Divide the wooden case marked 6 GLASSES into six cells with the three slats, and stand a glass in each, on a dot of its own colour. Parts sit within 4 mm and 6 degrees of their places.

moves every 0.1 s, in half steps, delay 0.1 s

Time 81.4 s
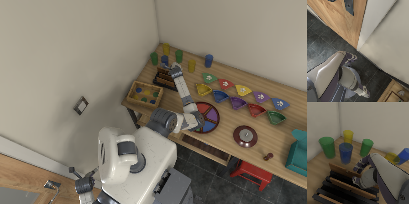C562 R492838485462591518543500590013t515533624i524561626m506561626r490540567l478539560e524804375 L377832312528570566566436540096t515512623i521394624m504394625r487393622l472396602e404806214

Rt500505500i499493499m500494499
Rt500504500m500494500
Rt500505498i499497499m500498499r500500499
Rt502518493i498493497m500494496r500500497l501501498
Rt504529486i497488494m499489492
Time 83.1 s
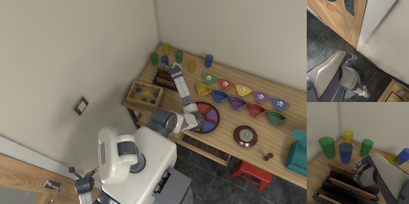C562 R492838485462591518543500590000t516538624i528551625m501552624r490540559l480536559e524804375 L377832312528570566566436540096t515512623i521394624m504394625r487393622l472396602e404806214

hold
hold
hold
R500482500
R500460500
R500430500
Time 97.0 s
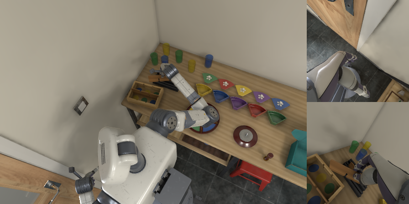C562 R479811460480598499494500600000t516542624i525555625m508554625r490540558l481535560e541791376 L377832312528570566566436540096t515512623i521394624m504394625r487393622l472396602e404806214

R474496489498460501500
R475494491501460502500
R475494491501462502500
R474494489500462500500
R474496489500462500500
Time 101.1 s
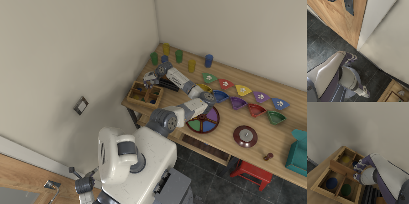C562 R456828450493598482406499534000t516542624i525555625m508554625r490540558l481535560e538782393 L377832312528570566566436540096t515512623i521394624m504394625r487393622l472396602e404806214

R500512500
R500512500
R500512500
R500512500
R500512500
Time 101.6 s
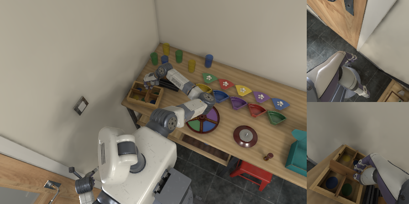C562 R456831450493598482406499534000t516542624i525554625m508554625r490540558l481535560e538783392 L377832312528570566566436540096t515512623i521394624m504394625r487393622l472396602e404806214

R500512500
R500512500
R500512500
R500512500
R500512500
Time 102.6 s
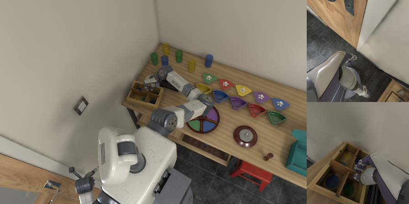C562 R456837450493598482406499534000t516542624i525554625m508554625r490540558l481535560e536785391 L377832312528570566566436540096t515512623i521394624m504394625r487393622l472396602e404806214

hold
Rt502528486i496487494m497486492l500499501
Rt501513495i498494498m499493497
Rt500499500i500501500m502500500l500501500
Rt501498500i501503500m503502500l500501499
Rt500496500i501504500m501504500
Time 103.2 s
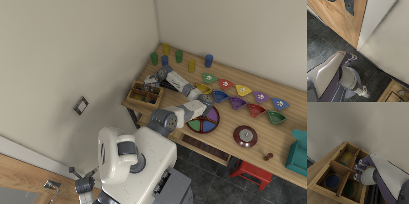C562 R456837450493598482406499534001t515539625i524556625m508555626r490540558l480535560e536785391 L377832312528570566566436540096t515512623i521394624m504394625r487393622l472396602e404806214

Rt500492499i500508500m500508499r500500502l500501500
Rt500492499i500505500m500506499r500501505l500502500
Rt500495500i499502500m499503500l500502499
Rr500499503l500502500
R500488500r500499503
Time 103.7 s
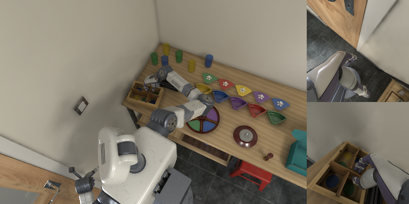C562 R456837450493598482406499534016t515531624i524562625m507563625r490541562l479537559e536785391 L377832312528570566566436540096t515512623i521394624m504394625r487393622l472396602e404806214

R500472500t500501500r500500502
R503462503500504500500r500500502l500501500
R508464503500508500500r500500502
R516472507500518500500
R522480511500526500500
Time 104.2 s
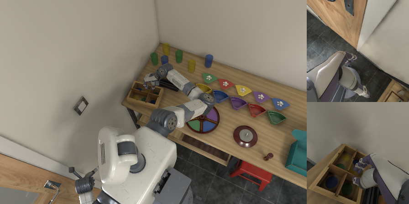C562 R457831450492598482407499537015t515532624i524562625m507562625r490540565l478539560e538783392 L377832312528570566566436540096t515512623i521394624m504394625r487393622l472396602e404806214

R526488516500532500500r500501500
R528490517500534500500e517498478
R528492517500534500500
R530494516500536500500
R531496518500538500500
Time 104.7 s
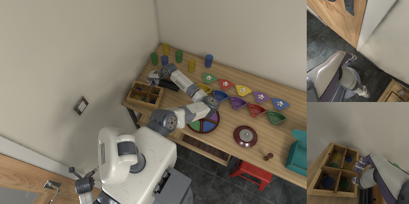C562 R463827454488598485420499560015t515532624i524562625m507562625r490540566l478539560e542783386 L377832312528570566566436540096t515512623i521394624m504394625r487393622l472396602e404806214

R533496517500538500500
R531496518500538500500
R531496518500538500500
R531498518500538500500
R531496518500538500500
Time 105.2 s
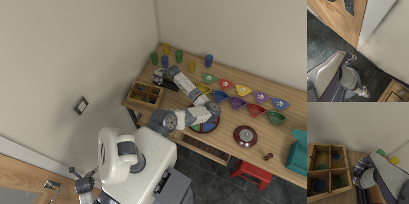C562 R471826459483598490445499583015t515532624i524562625m507562625r490540566l478539560e544786379 L377832312528570566566436540096t515512623i521394624m504394625r487393622l472396602e404806214

R532496515500538500500
R531496518500538500500
R531498518500538500500
R531496518500538500500
R530496516500538500500
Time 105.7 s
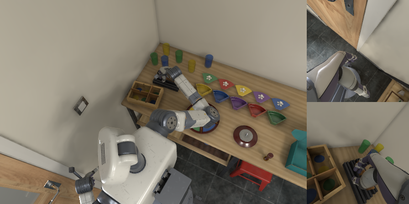C562 R479825463480598496476499597015t515532624i524562625m507562625r490540566l478539560e541791374 L377832312528570566566436540096t515512623i521394624m504394625r487393622l472396602e404806214

R530496516500538500500
R531496518500538500500
R531496518500538500500
R531500518499538498500
R530502516499538498500e483512507
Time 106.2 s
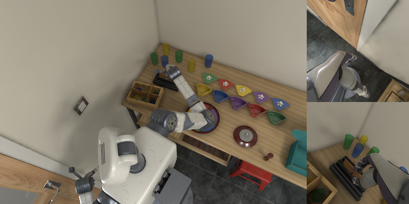C562 R487824468479598503510499599015t515532624i524562625m507562625r490540566l478539560e537796373 L377832312528570566566436540096t515512623i521394624m504394625r487393622l472396602e404806214

R528506517500536500500
R526508516500534500500
R520516513500526500500
R514520507500518500500
R508518503500510500500
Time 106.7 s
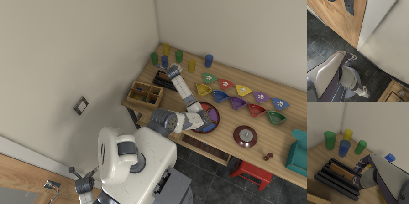C562 R494826472481598509539500592015t515532624i524562625m507562625r490540566l478539560e532799374 L377832312528570566566436540096t515512623i521394624m504394625r487393622l472396602e404806214

R503508501
hold
hold
R498512505
R497524508
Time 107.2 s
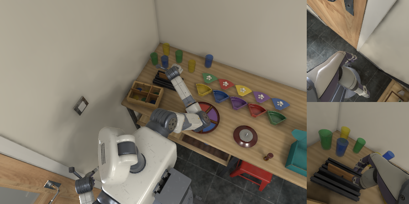C562 R495828473481598509543500590015t515532624i524562625m507562625r490540566l478539560e531801373 L377832312528570566566436540096t515512623i521394624m504394625r487393622l472396602e404806214

R495534509
R492534507
R491532506
R494526502
R496518500
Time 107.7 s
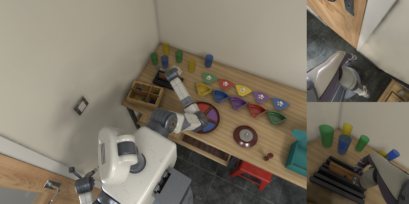C562 R493836475481598509543500590015t515532624i524562625m507562625r490540566l478539560e528802373 L377832312528570566566436540096t515512623i521394624m504394625r487393622l472396602e404806214

hold
R500500500
hold
Rt500504500i500496500m500495500
hold
Rt500504500i500496500m500494500
Rt500504500i500496500m500494500
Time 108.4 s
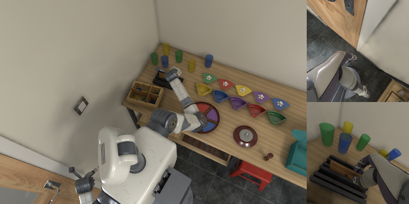C562 R493838475481598509543500590009t515535624i524559625m507559626r490540566l478539560e527803373 L377832312528570566566436540096t515512623i521394624m504394625r487393622l472396602e404806214

Rt500504500i500496500m500494500
Rt500504500i500495500m500495500
Rt500499500i500495500m500499499
Rt500507498i499498499m499496498
Rt502520492i498494496m499490494r500500498l501501498
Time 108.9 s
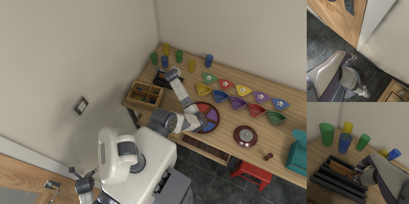C562 R493837475481598509543500590002t515537625i524553626m507553626r490540566l478539560e527803373 L377832312528570566566436540096t515512623i521394624m504394625r487393622l472396602e404806214

Rt503531486i497489494m498486492r500500497
Rt504531484i497487493m498484491l501500497
Ri497487494r500500497l500500498
Rt503530485r500500497l500500498
Rl500500498
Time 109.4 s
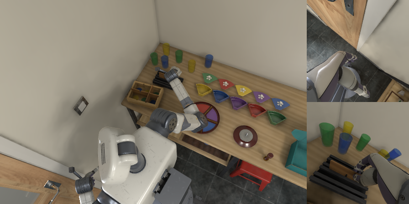C562 R493838475481598509543500590000t516540624i524553624m507552625r490540563l479539557e527803373 L377832312528570566566436540096t515512623i521394624m504394625r487393622l472396602e404806214

Rr500500497l501501498
Rl502498502
Rl502498502
hold
Rl502498502
Rl502498502
Rl502498503
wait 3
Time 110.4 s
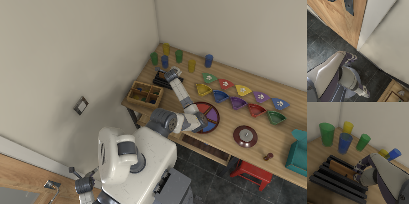C562 R493838475481598509543500590000t516540624i525553624m507552625r490540559l481535559e527803373 L377832312528570566566436540096t515512623i521394624m504394625r487393622l472396602e404806214

hold
R500482500
R500460500e512486513
R496430500500496500500
R490412496500490500500
R477414492500480500500
R468426489500470500500
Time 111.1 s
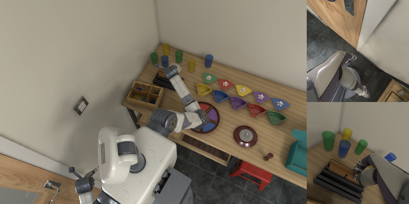C562 R492825474481598509541499591000t516540624i525553624m507552625r490540559l481535559e530800376 L377832312528570566566436540096t515512623i521394624m504394625r487393622l472396602e404806214

R462448487500464500500
R460464486500460500500
R458478487500460500500
R458484487500462500500
R458490487498462501500e513482512
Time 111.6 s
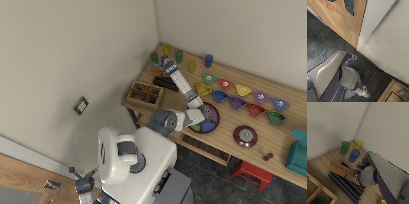C562 R483812471480598503511499599000t516540624i525553624m507552625r490540559l481535559e534794380 L377832312528570566566436540096t515512623i521394624m504394625r487393622l472396602e404806214

R457492485498462501500e514480514
R460496486501462502500
R460496486501462502500
R457496485500460500500
R457494485500462500500
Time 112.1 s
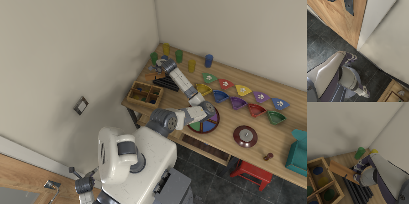C562 R472811467480598496477499597000t516540624i525553624m507552625r490540559l481535559e537790384 L377832312528570566566436540096t515512623i521394624m504394625r487393622l472396602e404806214

R458494487500462500500
R458496487498462501500
R458496487498462501500
R458494487501462502500
R457494485501462502500
